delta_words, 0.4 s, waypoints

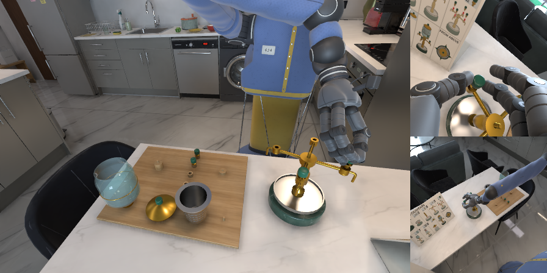R 314 327 349, 5 66 -75, -89 -30 -33, 18, tips 0 -19 177, 15 27 178, -15 16 180. Base. Camera 1343, -4 59 81, 100 7 0

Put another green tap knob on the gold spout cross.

R left 1 down 8 close 15t500510496i500500500m500485494 B500500500
